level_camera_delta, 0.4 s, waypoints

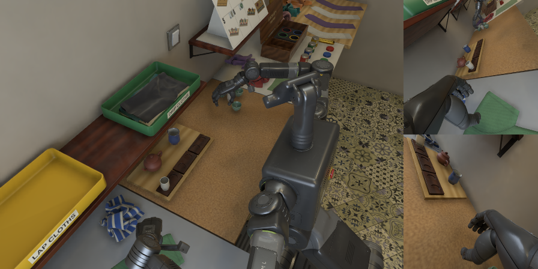R 105 960 1143, -11 99 6, -99 -10 -11, 47, tips 14 16 124, 21 78 125, 4 78 125, -13 79 121, -28 81 109. L -144 923 424, -1 99 10, 8 10 -99, 46, tips 15 -16 124, 21 -77 125, 4 -78 125, -13 -78 122, -28 -80 109. Base. Camera 1047, 0 72 70, 100 0 0

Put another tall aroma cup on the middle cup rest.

R552513628503483501499t500501500i500500500m500500500r500500500l500500500 L500500500500500500501t500500500i500500500m500500500r500500500l500500500 B500500500
